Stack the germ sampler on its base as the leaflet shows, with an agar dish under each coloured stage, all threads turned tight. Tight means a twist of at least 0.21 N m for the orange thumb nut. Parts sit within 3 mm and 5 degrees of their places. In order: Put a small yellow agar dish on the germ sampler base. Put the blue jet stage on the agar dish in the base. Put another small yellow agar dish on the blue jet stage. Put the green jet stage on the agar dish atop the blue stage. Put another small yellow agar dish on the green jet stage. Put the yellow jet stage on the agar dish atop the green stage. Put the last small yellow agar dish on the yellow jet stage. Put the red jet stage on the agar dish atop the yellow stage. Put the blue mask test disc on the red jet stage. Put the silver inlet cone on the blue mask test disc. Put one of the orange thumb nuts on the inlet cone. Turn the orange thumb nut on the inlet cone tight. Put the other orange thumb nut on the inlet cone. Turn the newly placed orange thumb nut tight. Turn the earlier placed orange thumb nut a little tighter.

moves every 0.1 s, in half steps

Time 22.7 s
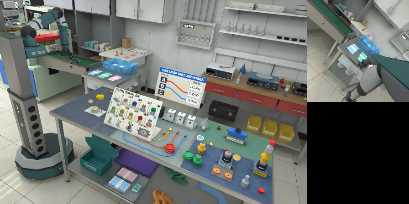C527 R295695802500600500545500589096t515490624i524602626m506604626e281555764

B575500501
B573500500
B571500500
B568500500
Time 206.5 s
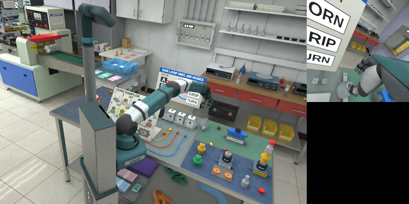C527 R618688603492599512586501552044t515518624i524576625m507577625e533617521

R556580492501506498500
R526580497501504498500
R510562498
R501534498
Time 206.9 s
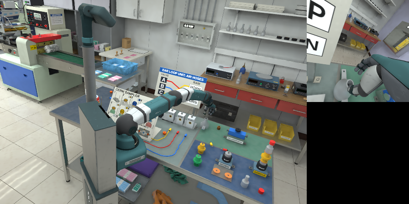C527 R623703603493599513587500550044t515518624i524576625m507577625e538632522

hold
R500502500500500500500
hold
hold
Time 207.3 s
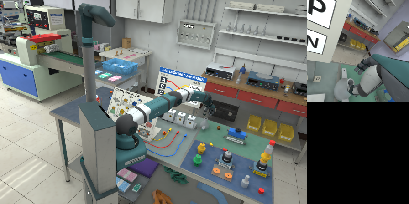C527 R623703603493599513587500550044t515518624i524576625m507577625e538633522

R500520500
R500540500t500505500i500495500m500495500
R500550500
R500542500i500495500m500495500
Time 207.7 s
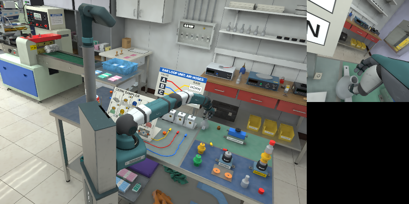C527 R623711603492599513587500550036t515522624i524572625m507572625e539637522

R500526500t500504500i500495500m500495500
Ri500495500m500496500
Rt500503500i500495500m500495500
Rt500504500i500495500m500495500
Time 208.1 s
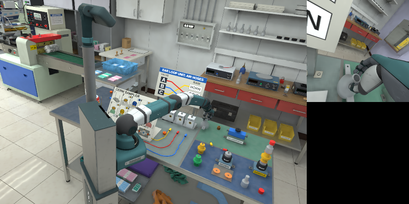C527 R623713603493599513587500550027t515524624i524566625m507567625e539639523

Rt500499500i500495500m500495500
Ri500495500m500495500
Ri500494500m499500500
R498500499498498499500i500494500m500501500
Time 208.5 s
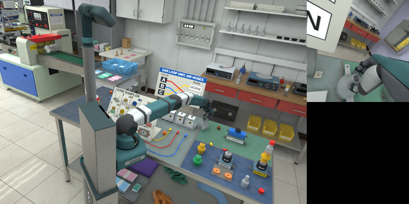C527 R623713603493599513587500550024t515523624i524560626m506563625e539639522

R497500501494490495500t500505499i499498499m500498499
R499500502488480492500t501511498i499497498m500495498
R498500504485476490500t501516497i499495498m500493498
R498500504485474490500t501512498m500496499
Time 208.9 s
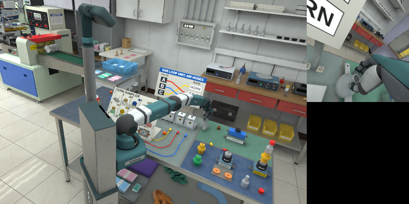C527 R623713603497600504579500561021t516526624i524561626m507561625e539642523

R496500503486474488500i499494498m500495499
R497500501488476489500t500510498
R499500502492484494500
Rt500508498i499495498m500497498
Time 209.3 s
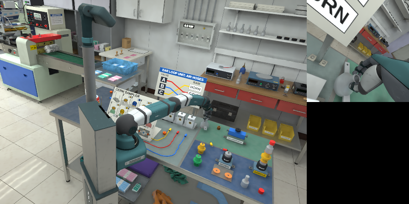C527 R623713603504600496570500572021t515525624i524560625m507561625e538644524

R500500500500502500500t500503500i500499500m500499500
R500498500502504501500t500499500i500501500m500501500
Rt501497500i500504500m500503500
Rt501495500i500505500m500505500
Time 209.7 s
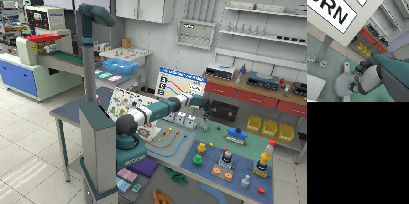C527 R623713603503600497571500571026t516523625i524563625m507563625e538644524

Rt500489500i500515500m500515500
R500500500502502501500t499493500m500512500
R501500498503506504500t499498500i499508500
R501500498506510505500
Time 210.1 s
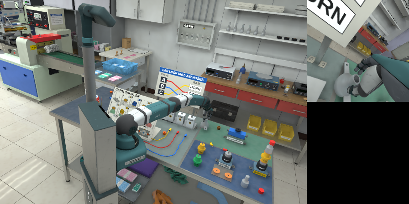C527 R623713603501600498573500569046t515516625i524576625m507576625e538644524

R501502498504508505500
hold
hold
hold
Rt500508500i500495500m500495500
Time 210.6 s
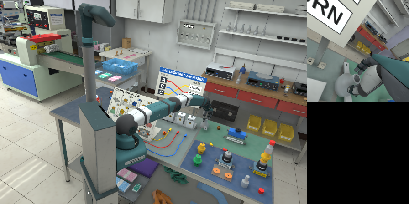C527 R623713603500600500575500567045t515517625i524576626m507576625e539644523

R499498497
Rt500507500i500495500m500495500
Rt500506500i500494500m500495500
R500500500t500505500i500494500m500495500
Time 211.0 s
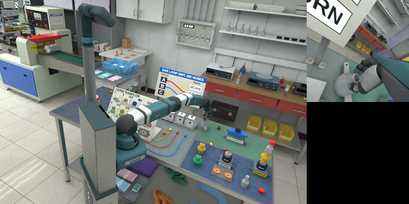C527 R623713603500600500575500567030t515525625i524570626m507570625e539643523

Rt500500499i500494500m500495500
Ri500494500m500495500
Rt500498500i500494500m500495500
Ri500500499m500495500
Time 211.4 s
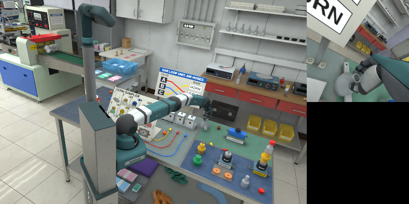C527 R623713603500600500575500567024t515525624i524563626m507564625e539643523

R500500500502502501500m500495500
R501500498508514506500t500504499i500496499m500499499
R502500496513524509500t501510498i499493499m499497498
R501500498512518508500t501511498
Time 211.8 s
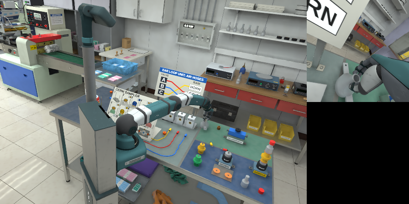C527 R623713603497600505580500560022t515525624i524561625m507562625e539641523

Rt501508498i499496499
R500498500500500500500t500502500i500499500m500499500
R501498498498496499500t500498500i500501500m501501500
Rt500496500i500503499m501504500
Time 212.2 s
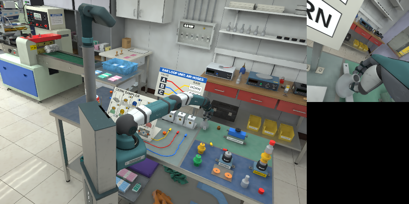C527 R623713603496600506581500558023t514525625i524562626m506562625e539640523

R500498500t500494500i500505500m501506500
R500498500500500500500t500490500i500514500m500514500
R500500500498498499500t501495500i500512500
R500502500494490495500m499507500
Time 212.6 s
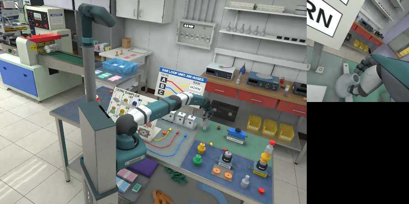C527 R623713603496600506581500559043t515516625i524574625m507575625e539641523

R499502502488482492500i500502500
R496502503492484494500t500501500
hold
R500498500
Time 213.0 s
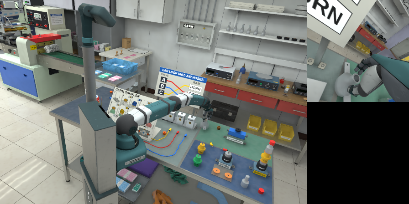C527 R622713603500600500575500566044t515517624i524576625m506576625e538642523

R501498498500500500500
R500500500t500505500i500495500m500495500
hold
Rt500505500i500495500m500495500
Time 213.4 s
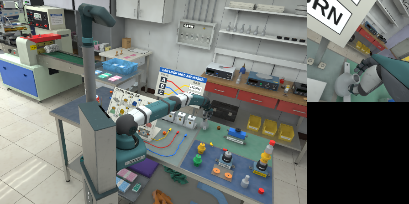C527 R622713603500600500575500566037t515521624i524573625m506573625e539642523

Rt500504500i500495500m500495500
Rt500504500i500495500m500495500
Rt500504500i500495500m500495500
Rt500505500i500495500m500495500
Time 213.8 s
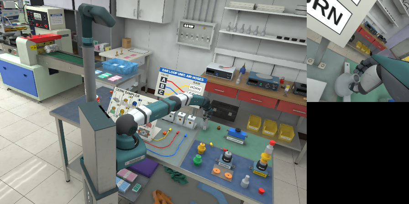C527 R622713603500600500575500566027t515525625i524567625m506567625e539642523

Rt499500500i500495500m500495500
Rt500499500i500495500m500495500
Ri500500499m500495500
R500500500498498499500i500501500m500495500
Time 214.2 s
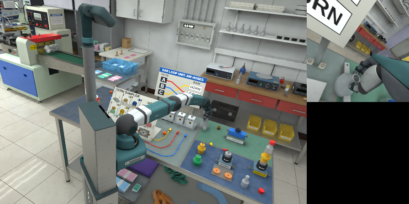C527 R622713603500600500575500566023t515524625i524562625m506561626e539642523

R497500501494488495500t500507499i500497500m500499499
R496500503488478489500t501513497i499494499m500497498
R496500503491482491500
R499500502t500508499i499496499
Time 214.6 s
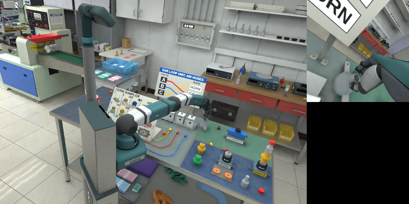C527 R622713603506600495567500574020t515527624i524562626m506561625e538643524

R500498500500500500500t500502500i500499500m500499500
R500498500501504503500t500498500i500501500m500501500
Rt500496500i500503500m500503500
Rt500494500i500505500m500505500
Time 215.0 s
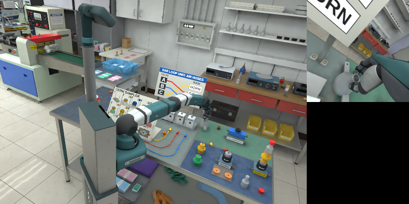C527 R622713603505600495568500573024t515524625i524564626m506562626e538643524

Rt500489500i500513500m500515500
R501500498502502501500t500494500m500513500
R501502498506510505500
R501502498509518509500m500502500
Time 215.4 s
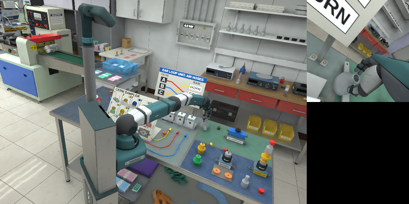C527 R622713603503600497571500571045t515516625i524576626m506576626e538643524

R503500499508514506500t500501500
hold
Ri500499500
hold
Rt500506500i500494500m500494500
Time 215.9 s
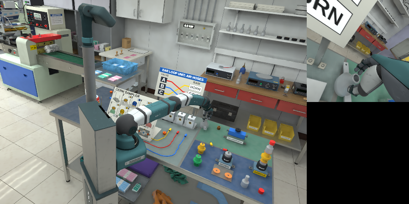C527 R622713603500600500575500566044t515517625i524576626m506576626e538643523

R498500499i500494500
R497500501t500506500i500494500m500494500
Rt500505500i500494500m500494500
Rt500505500i500494500m500494500
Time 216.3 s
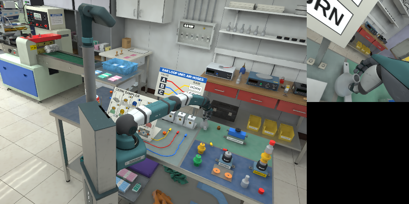C527 R622713603500600500575500566030t515524625i524569626m506569626e538642524

Rt500505500i500493500m500494500
Rt500500499i500493500m500494500
Rm500494499
Rt500506499i499497499m500498499
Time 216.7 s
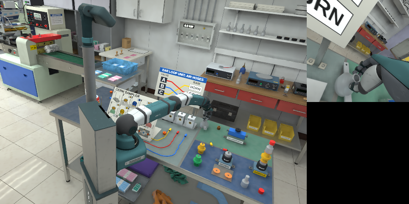C527 R622713603500600500575500566023t515524624i524562626m506562626e538642524

Rt501514497i499496498m500498498
R498500499501502503500t502520495i499494497m500496497
R501500498506512505500t502519495i499492497m500494497
R501500498512522511500t502517495i498491497
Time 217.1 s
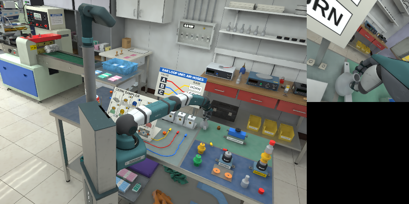C527 R622713603498600502577500564020t515528624i524563626m507562625e538642523

R502498496510518507500t502516496
Rt501512497i499493498m499495498
R500498500500500500500t500504499i500498499m500498499
R499498502498496499500t500499500i500501500m500501500
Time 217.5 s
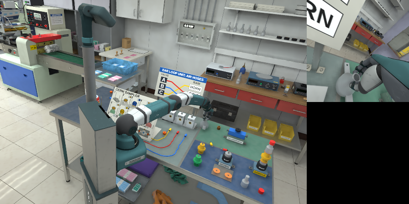C527 R622713603495600506582500558020t515528624i524563626m506563625e539640523

Rt500497500i500503500m500503500
R500498500t500495500i500505500m500505500
Rt500488500i500513500m500513500
R500500500498498499500t500492500i500510500m500511500
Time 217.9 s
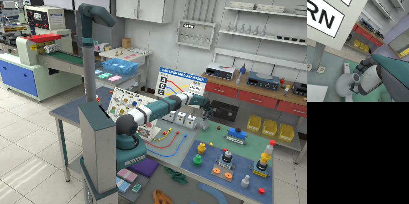C527 R622713603496600506581500559034t515521624i524570626m506569625e539641523

R500502500494490495500
R497502501490482493500
R499502502492486494500
R499500502
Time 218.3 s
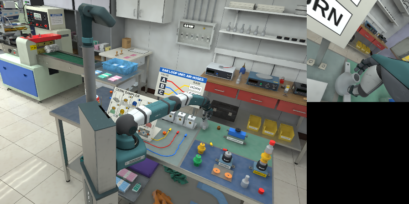C527 R622713603499600500575500566045t515517624i524576626m506576625e538642524

hold
hold
R499498502t500506500i500494500m500496500
R500498504500498500500
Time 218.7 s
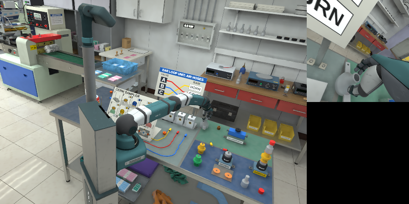C527 R622713603500600500575500566043t515518624i524575626m506576625e538642524

Ri499494500m500496500
Rt500504500i499494500m500496500
R500502500500500500500t500504500i500494500m500496500
Rt500504500i500494500m500496500
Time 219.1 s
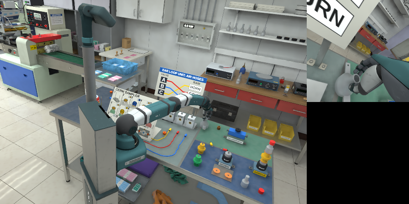C527 R622713604500600500574500567029t515524624i524566626m506570625e538644524

Rt500504500i500494500m500496501
R500498500t500499500i500494500m500496501
Rt500499500i500499500m500495500
Rm500494499
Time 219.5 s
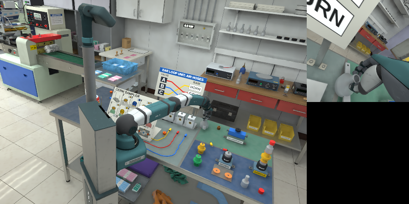C527 R622713604500600500574500567025t515524625i524562626m506565626e538644524

R498500499496492495500m500494500
R497500501491484491500m500495500
R497500501489478490500t501506499i500496499m500499499
R497500501489480490500t501511498i499494498m500499498
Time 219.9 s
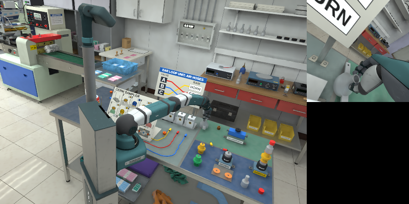C527 R622713604505600495568500574022t515524625i524562626m506560626e538644524

R499500502495488493500m500498498
Rt500508498i499496499
R500498500500500500500t500502500i500499500m500499500
R500498500501504503500t500498500i500501500m500501500
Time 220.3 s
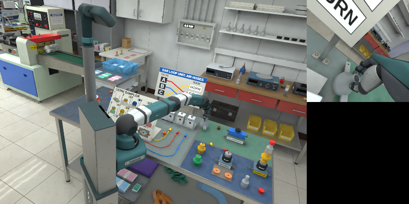C527 R622713604508599493564500577021t515525624i524562626m506561625e538643524

Rt501496500i500503500m500503500
Rt501494500i500505500m500505500
Rt500489500i500515500m500515500
Rt500495500i500512500m500512500
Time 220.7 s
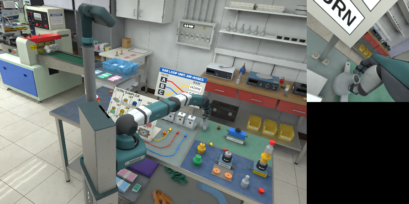C527 R622713604507600494565500576036t515518625i524569626m506568625e538644524

R501500498503506504500
R501500498506512505500
R504502497509518509500t500501500
R503500499509518509500
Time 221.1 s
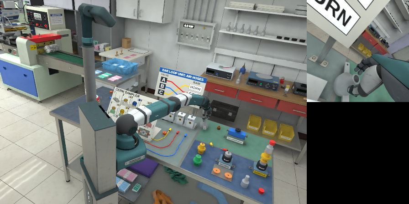C527 R622713604503600497570500571045t515517624i524577626m506576625e538644524

R501502498506512505500
hold
hold
hold
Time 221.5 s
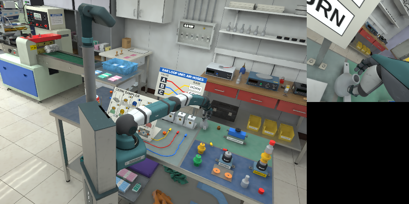C527 R622713604500600500574500567045t515517625i524577626m506576625e538643524

Rt500505500i500494500m500495500
R497500501499502502500
Rt500505500i500493500m500495500
Rt500505500i500493500m500495500
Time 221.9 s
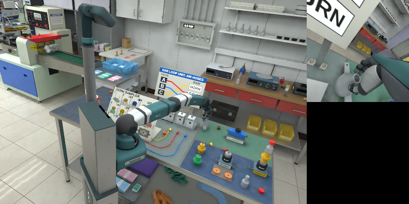C527 R622713604499600500575501567033t515522625i524570626m506571625e538644524

Rt500504500i500493500m500495500
Rt500505500i500493500m500495500
Rt500502499i500493499m500495500
Rt500500499i500493499m500495500
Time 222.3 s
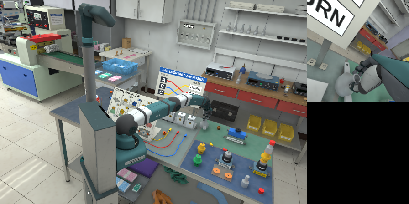C527 R622713604499600500575501567023t515525624i524562626m506564625e538644524

Rt500499500i500499500m500495500
Rm500495500
Rm500498500
Rt501508499i499495499m500498499
Rt501514497i499492498m500496498
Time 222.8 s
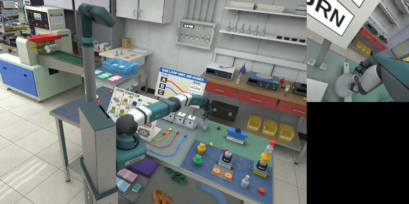C527 R622713604499600500575501567022t515524625i524560626m506561625e538644524

Rt501510498i499495498m500497498
Rt501511497i499494498m500496498
Rt501512497m499495498
R499496497t501513497i498493498
R498476495t501513497
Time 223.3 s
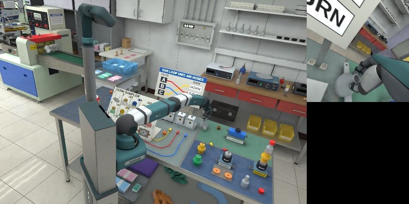C527 R622713604499600500575501567021t515525624i524560626m506561625e538643524

R495454488t501514497i498492498m500494498
R484446469501502498500t501515496i499491497m500494497
R474454446500504500500t501516496i499490497m500493497
R463458427500504500500t502518495i498490496m500492496
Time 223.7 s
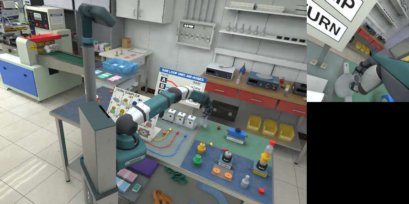C527 R619704598500600500575500566020t515526624i524560626m506560625e536624521

R456458415500506500500
R452456408500506500500
R451456406499506502500m500493497
R453456407499508502500
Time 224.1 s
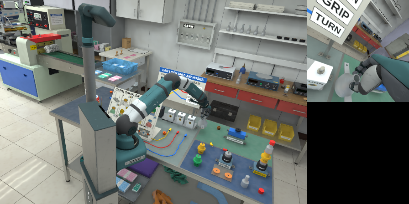C527 R609696580501600501578498563020t515526624i524560625m506560625e529599510

R453456407499508502500
R455446425
R461428458
R453424496496494503500
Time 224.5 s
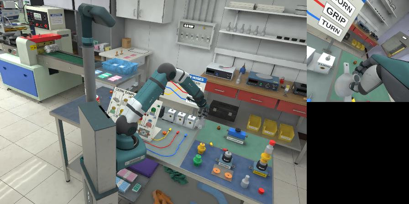C527 R600684565501600501580498560020t515526624i524560625m507560625e519584500

R431438525496488503500
R413452543499484502500
R408456549500482500500
R405458550500480500500
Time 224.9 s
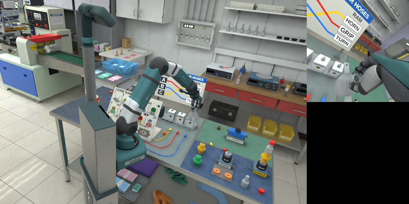C527 R584673572501600501574499568020t515526624i524560625m507560625e508576498

R405458550499480502500
R404458552499480502500
R404456552499480502500
R402458551499480502500
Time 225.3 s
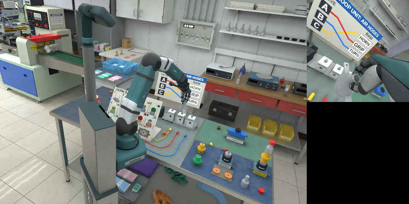C527 R565665582501600500563499578020t515526624i524560625m507560625e499572496

R402458551502480501500
R404458552502480501500
R404458552499480502500
R402458551499478502500
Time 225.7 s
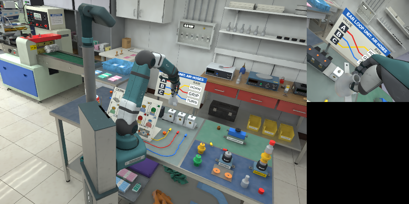C527 R545656591501600500551500586020t515526624i524560625m507560625e492570495

R402458551500478500500
R400458550502480501500
R402458551502480501500
R402458551499480502500
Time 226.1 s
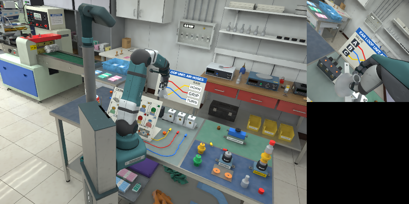C527 R526648601501600501538499593020t515526624i524560625m507560625e486569495

R400458550499480502500
R400460548500480500500
R397464544500478500500
R393470538500478500500
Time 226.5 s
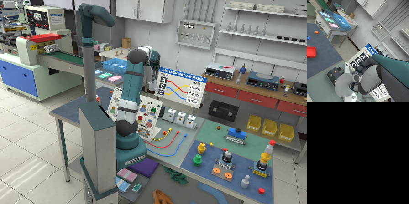C527 R506640611500600500523500597020t515526624i524560625m507560625e482569498

R391478534502480501500
R387484528502480501500
R384490520500478500500
R384494517500478500500
